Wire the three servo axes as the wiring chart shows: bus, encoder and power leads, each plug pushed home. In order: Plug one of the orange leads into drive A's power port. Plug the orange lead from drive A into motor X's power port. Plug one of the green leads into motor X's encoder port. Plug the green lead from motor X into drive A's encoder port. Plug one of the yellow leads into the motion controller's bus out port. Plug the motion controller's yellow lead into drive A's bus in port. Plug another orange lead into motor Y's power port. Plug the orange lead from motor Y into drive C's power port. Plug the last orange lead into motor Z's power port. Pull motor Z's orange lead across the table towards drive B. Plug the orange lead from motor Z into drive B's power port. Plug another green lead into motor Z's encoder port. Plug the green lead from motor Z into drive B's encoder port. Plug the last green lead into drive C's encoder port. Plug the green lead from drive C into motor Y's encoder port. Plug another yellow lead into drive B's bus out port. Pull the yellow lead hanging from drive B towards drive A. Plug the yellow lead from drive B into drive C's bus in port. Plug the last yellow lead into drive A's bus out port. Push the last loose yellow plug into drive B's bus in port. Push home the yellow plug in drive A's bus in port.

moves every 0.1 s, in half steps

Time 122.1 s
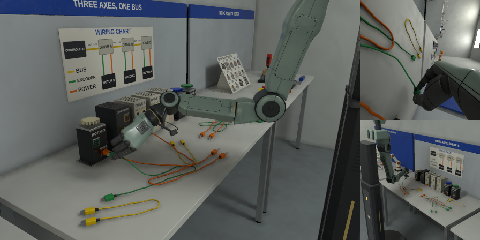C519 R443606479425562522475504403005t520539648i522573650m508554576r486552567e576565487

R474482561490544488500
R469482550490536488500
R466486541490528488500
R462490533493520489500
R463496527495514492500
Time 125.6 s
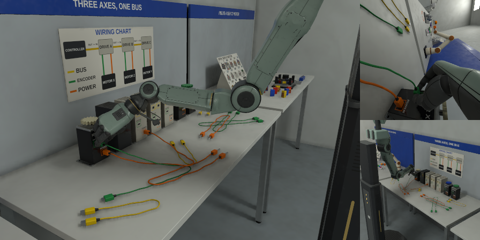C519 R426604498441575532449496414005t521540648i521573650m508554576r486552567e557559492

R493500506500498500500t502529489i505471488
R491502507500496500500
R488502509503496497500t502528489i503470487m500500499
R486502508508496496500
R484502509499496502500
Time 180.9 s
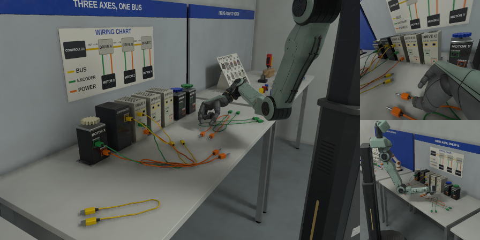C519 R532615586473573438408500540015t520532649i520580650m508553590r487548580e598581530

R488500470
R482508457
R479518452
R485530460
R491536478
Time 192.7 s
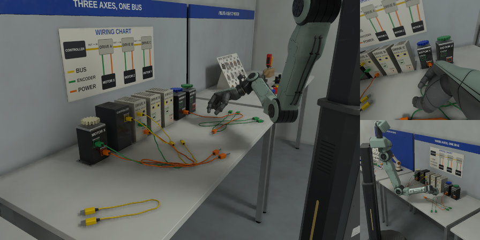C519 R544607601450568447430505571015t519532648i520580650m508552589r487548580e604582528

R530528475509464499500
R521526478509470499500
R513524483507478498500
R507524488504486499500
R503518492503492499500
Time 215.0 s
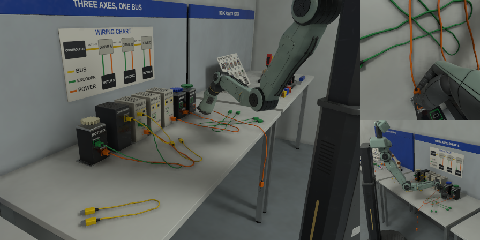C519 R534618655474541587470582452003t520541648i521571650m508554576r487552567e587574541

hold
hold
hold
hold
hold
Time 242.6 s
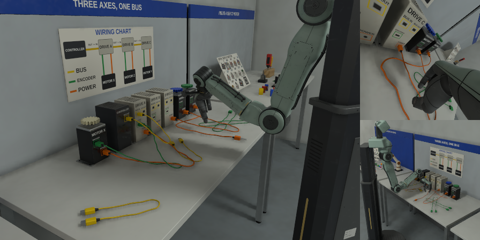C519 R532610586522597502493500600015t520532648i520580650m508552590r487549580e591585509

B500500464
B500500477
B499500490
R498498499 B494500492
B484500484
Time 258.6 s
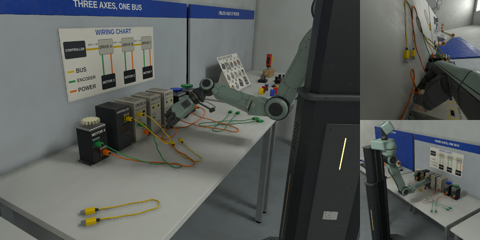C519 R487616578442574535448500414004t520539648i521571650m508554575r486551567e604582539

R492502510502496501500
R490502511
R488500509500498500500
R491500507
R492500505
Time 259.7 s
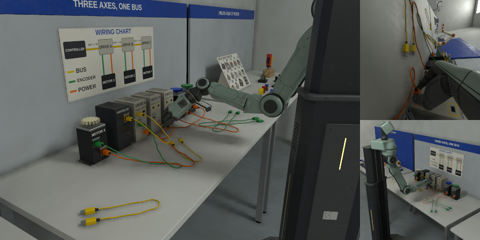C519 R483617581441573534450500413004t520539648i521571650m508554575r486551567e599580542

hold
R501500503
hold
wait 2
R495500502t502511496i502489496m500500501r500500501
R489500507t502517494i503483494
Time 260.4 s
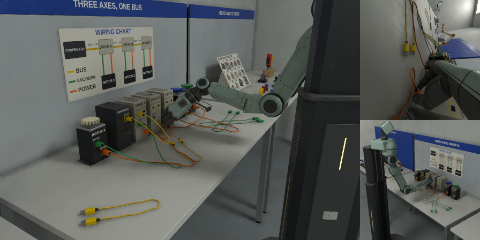C519 R483617581441573534450500413004t520540648i521571650m508554576r486551567e599579543

R488500510
R487498512t502517495i503483494
R484496513t502521493i504479492
R482498515t502524491i504475490r500500499
R483500511t502528489i504471487
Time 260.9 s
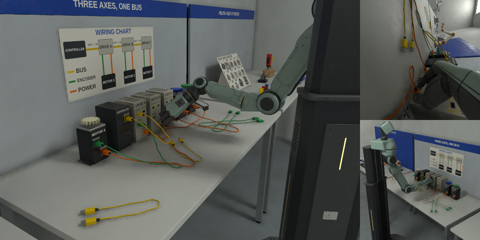C519 R480617583441574533451500413002t522541648i524571650m508554576r486551568e596578545

R483500513t502531487i504467485m500500499
R481500517t503535485i506464482
R480498520t503536483i507462480
R478500520t503536483
R482496515
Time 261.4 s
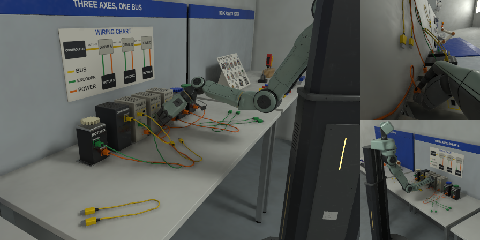C519 R477617585441574533451500413001t522542647i521570650m508554575r486551567e593576547

R484498513
R484500515
R484500515
hold
hold
R490502511t501519493i504479492
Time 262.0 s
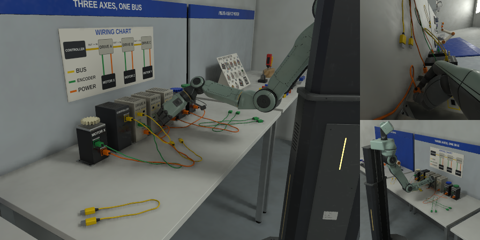C519 R477617585441574533451500413001t522542647i522571650m508554575r486551567e593576547

R496502505t500499500i500499500
R499502502i499500500
R503502499i499500500
R504502499t500500499i500500499
Rt500499500
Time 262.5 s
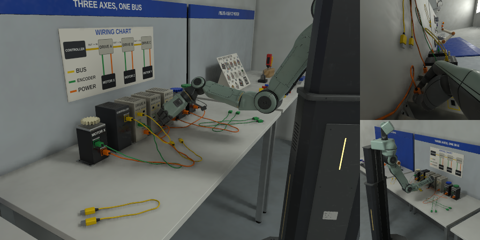C519 R477617585441573534450500413005t522540648i521573651m508554575r486551567e594577546

Rt500495500i499504499m500500501r500500501
Rt499493501i499507500m500500502r500498506
R500500500i499507500m500499509r500497508
Rt499497501i500503500m500499506r500497508
R510492497t499497500i500502500m499499509r500499506
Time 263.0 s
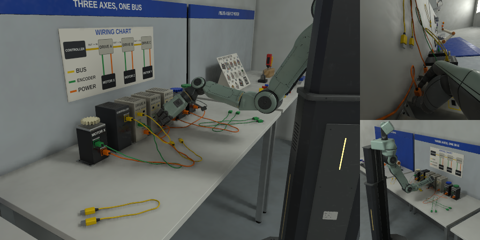C519 R478617585441573534450500413015t521533648i520581650m508553582r487548575e594577546

R523484496502502501500t499497500m499500506r500500504
R536476490503510503500t499498500m500500506
R545466482507520505500
R556466482509532503500r500500501
R563468485509544503500
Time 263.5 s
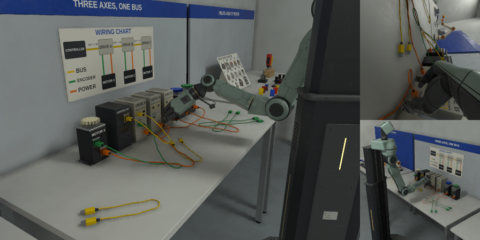C519 R488610582445570546438503422018t520530648i520582650m508552589r487548579e606583537

R570472496508552503500
R572478507506554502500
R575484517506556500500
R581488528504558499500
R587490536504562501500
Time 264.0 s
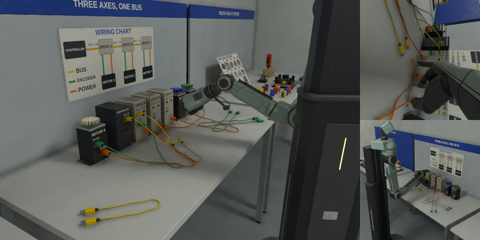C519 R511604586476567570407505463018t520530648i520582650m508552589r487548580e624588524

R593494543504564501500
R597498550503564499500
R599502555501562498500
R598504559503560499500
R599508562503558499500
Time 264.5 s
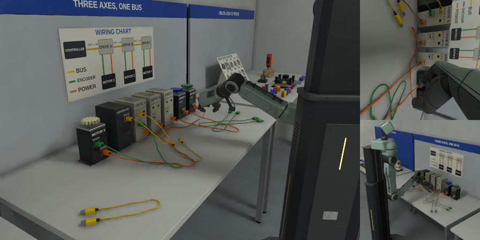C519 R537603598514567573401505515018t520530648i520582650m508552589r487548580e632588520

R598508564503558499500
R597510565504556499500
R597512567504554499500
R597514567505552498500
R594516569505550498500
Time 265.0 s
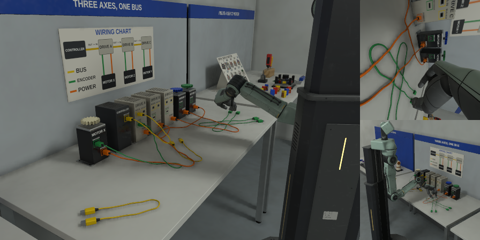C519 R568606617552565556425502566018t520530648i520582650m508552589r487548580e631588521

R590516567506548496500
R585518563507544494500
R575518557507538494500
R565518549505532493500
R553520541505526493500
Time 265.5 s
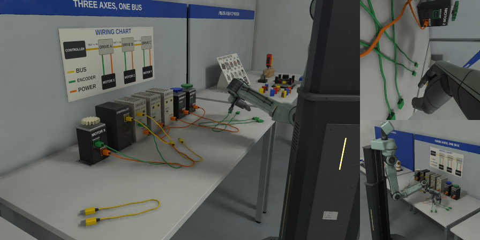C519 R592611633572561534457501590018t520530648i520582650m508552589r487548580e626588527

R545520534505522493500
R531520526502516494500
R519520518501508496500
R510514508501504498500
hold
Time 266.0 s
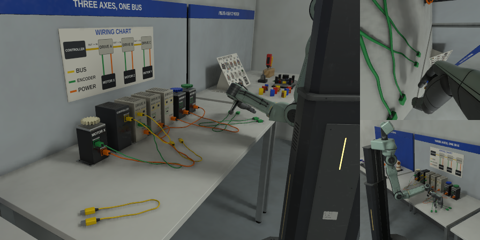C519 R600616638578557525469501595018t520530648i520582650m508552589r487548580e623587531

R500500500
hold
R500500500
R507500494
R516502485502498501500
R520514482
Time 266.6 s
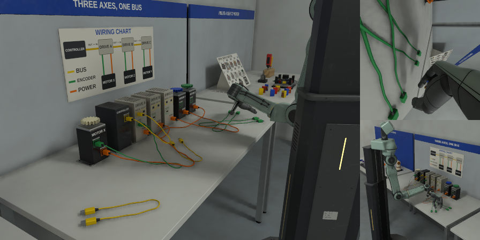C519 R601616637578557526468500595018t520530648i520582650m508552589r487548580e625587529

R517528483501498498500
R510532489
R504532495
R501524498
R500516500
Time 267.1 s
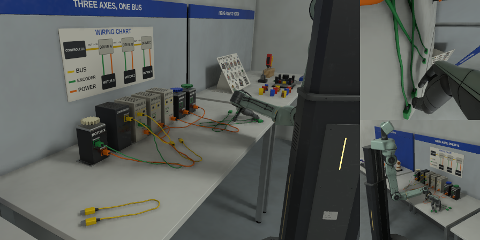C519 R604623634578556527467500595018t520530648i520582650m508552589r487548580e628588526

R500510500
hold
hold
R501500496
R503500492t500504500i500496500
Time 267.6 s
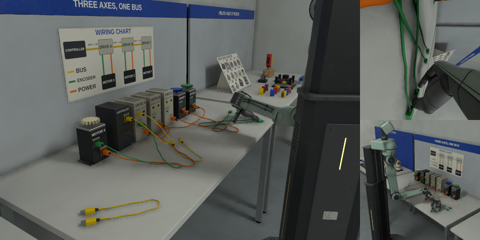C519 R604625634578556527467500595018t519530648i520582650m508552589r487548580e628588526

hold
Rt500504500i500496500
Rt500504500i500496500
Ri500496500
Rt500503500i501495500
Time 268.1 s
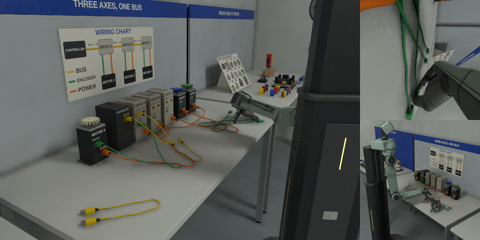C519 R604625633578556527467500595008t520537648i521576650m508552590r487548580e628588525

Rt500503500i501495500
Rt500504500i501495500
R500498500t500503499i500496499
R500488500500498500500t501509497i502489496m500500497r500501497
R496476501500494500500t501511496i502488495m500499496r500500496
R487464500500486500500t501507498i501494498
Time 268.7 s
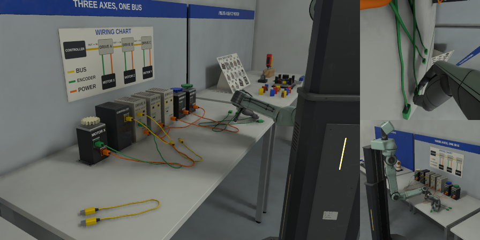C519 R604622633577556529465500594006t520538648i521573650m508552587r486549577e629588524

R476454502500476500500m500500496r500500497
R463448503500464500500m500500496r500500497
R452448504500454500500t501508498i501492498m500500496r500500497
R445454503500444500500t501510497i501490497m500500496r500501497
R440458506499440502500t501513496i502487496m500500496r500501497
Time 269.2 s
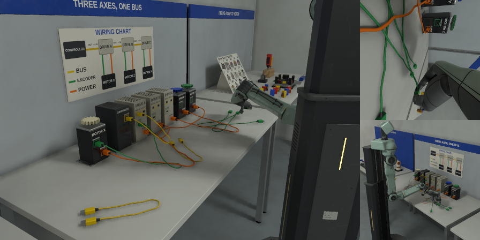C519 R593610635565556551438500578006t520538648i521573650m508552582r487548573e634588519

R447466506499444502500t501515496i502486496m500500496r500501497
R452474508500450500500t502516496i503484495m500501497r500501497
R457480508500452500500
R459484508499454502500t502516495m500502498r500501498
R461486509499456502500r500502499
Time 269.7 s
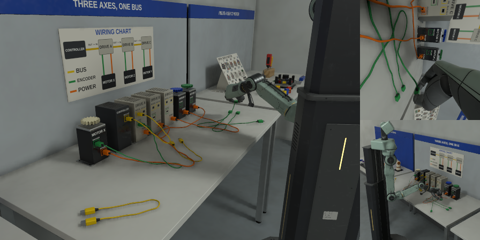C519 R577601638529557577406501534005t519539648i522573650m508553576r486551568e635588517

R461490509499458502500
R460490511499458502500
R457492512499456502500
R455494511500452500500
R454496515500450500500
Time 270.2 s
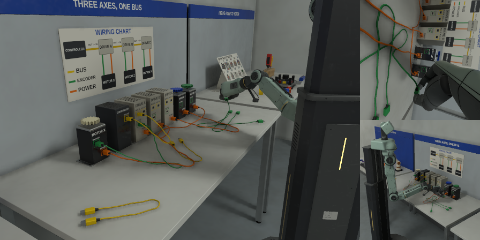C519 R563598641494556582400501493006t519539648i522573650m509554576r486552568e631588524

R447498517497446501500
R439500520497440501500
R438504524497438501500
R440506525498442499500
R442508524498448499500
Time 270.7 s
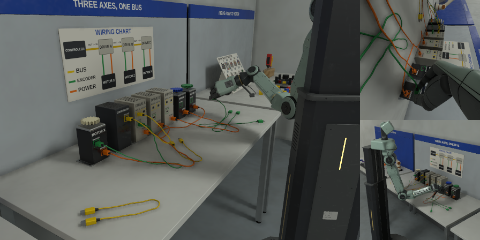C519 R545599646452556568419501442006t519539648i522573650m509554576r486552568e623583549

R445510522497454501500t503515495
R450512520498460499500
R456514520498466499500
R462514518498474499500
R466514517498482499500
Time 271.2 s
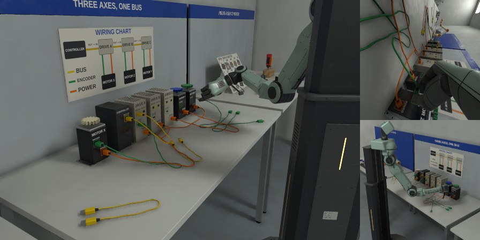C519 R531602651432557546444500417006t520539648i522573650m509554576r486552568e614572571

R472514513500490500500
R482510508500496500500
R492506504t503513496i501486495
R497502501t503511497i501488496
R500500500t502506498i500494498r500500499
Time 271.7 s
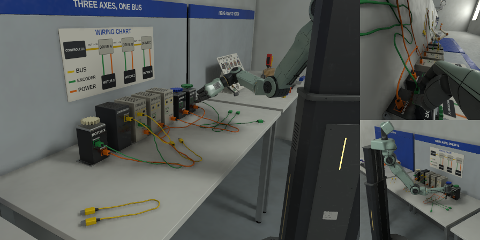C519 R526605653429557542448500414006t521538648i521573650m509554575r486552568e611568576

Rt501506499
hold
R497500503501498498500
R493498508503494499500
R490498511503492499500
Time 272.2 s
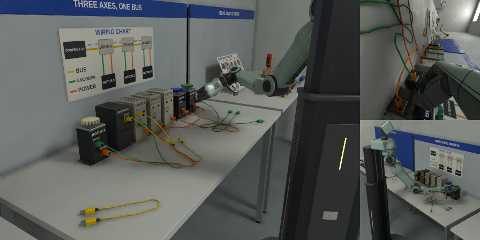C519 R526605653429557542450501413007t521538649i521573650m509554575r486552567e610567578

R490500509501494498500
R489498507
R492498505
R494498504
R498498506
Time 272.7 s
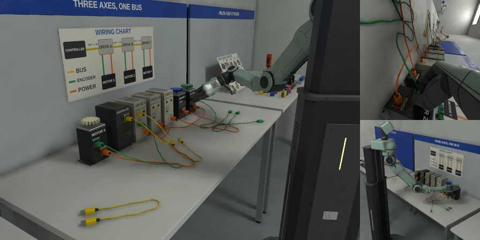C519 R523605655428557540452501412007t521538649i521573650m509554575r486552567e608563582

R497498501
R497498497
R497502497t500507498
R498504499
R499504502
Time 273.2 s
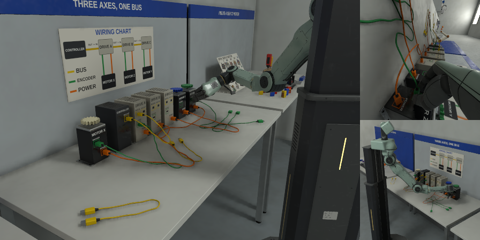C519 R523605655428557540452502412007t521538648i521574650m509554575r486552567e608563581

R499500504
hold
R497498503t499508498i501492498r500500501
R495500502t499510497i501490497
R495500502t500512497i502488497
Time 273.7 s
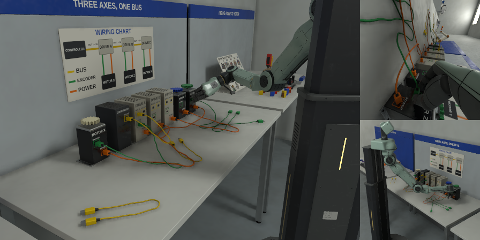C519 R523605656428557540452501412007t521538648i521574650m509554575r486552567e608563582

Rt500514496i502487496
Rt500515495i502485495
Rt500516495i502484495
R500500500
R508500496
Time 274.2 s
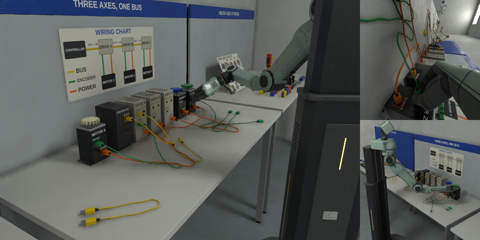C519 R523604656428557540452502412006t520539648i521573650m509554575r486552568e608563582

R511500493
R512500491t501510497i502489497
R510500495t501505499i501493498r500500499
R505500498
Ri501493498
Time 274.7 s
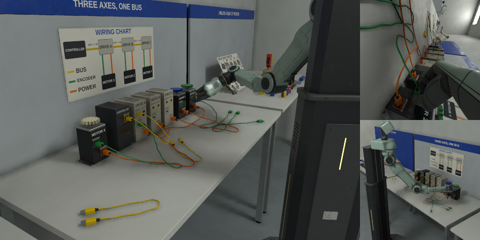C519 R525604654428557540452502412007t519538648i521574650m509554575r486552567e609565580

Rt501507498
hold
R498500499499502502500
R495502502494506504500
R492504504490508505500
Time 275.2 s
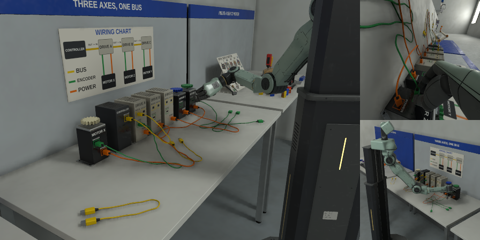C519 R524605654428557540451499413007t519538648i521574650m509554575r486552567e609565580

R492500505
R494498504499502502500
R498498506
R499498502
R495498496
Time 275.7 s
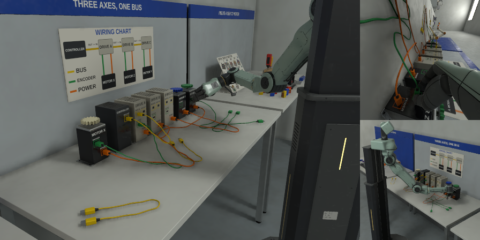C519 R523605656428557541448496414007t519538648i521574650m509554575r486552567e609564581

R494502493
R496506499
R499506502
R501502504t501508498r500500501
R500500506t501509498i501491498
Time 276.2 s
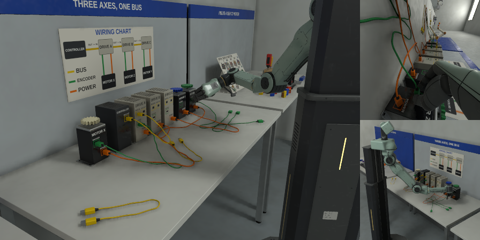C519 R523605655428557541448496414007t520538648i521574650m509554575r486552567e609564581

R496498505t502511497i502489497
R495496502t502513496i502487496
Rt502514496i502485495
Rt501516495i502484494
R497500503
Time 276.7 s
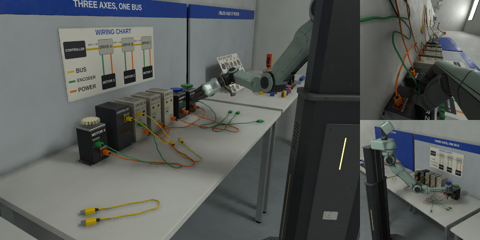C519 R522605655428557540448496414006t520539648i521573650m509554575r486552568e609564581

hold
Rt503523492i504478492m500500501
R494500504t503527490i505473490
R492500505i505473489
R491498507500496500500t503527490
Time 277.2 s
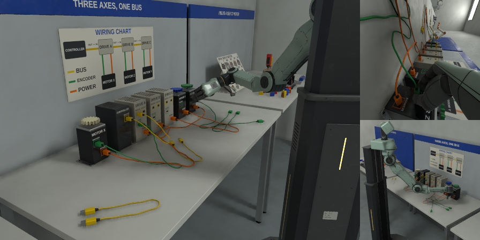C519 R522605656428557541448496414005t521540648i525573650m509554576r486552568e608563581

R488500509503494499500i501473488m500500499
R484502509508494496500
R481502512505496498500
R482500515492498505500
R484500515489498507500
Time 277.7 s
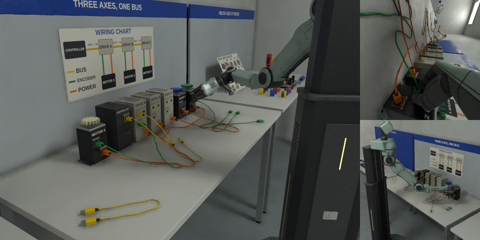C519 R521605657427557538452498412005t521539648i521573649m509554575r486552568e606559586

R483502513503500499500
R481502510511500493500
hold
hold
hold
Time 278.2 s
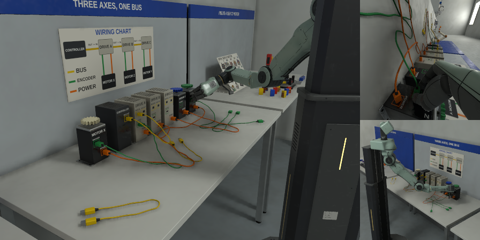C519 R521605657427558538453499412004t523540648i522574650m509554575r486552568e606559586

R489502507501504503500t500515496i502484495
R495502502499508504500t500501500i500498500
R498502499497508503500t500499500i500501500
R501502496497506501500
R503502497t501500499i500501499
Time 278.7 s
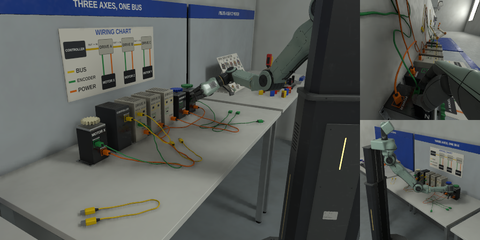C519 R521605657428557540449496414008t522538648i522575650m509554575r486552568e607562582

Ri500501500
R502500501t501497500i500504500
Rt499494500i499505500m500499506r500498505
Rt498493501m500497509r500497508
Rt498496501m499499510r500497508
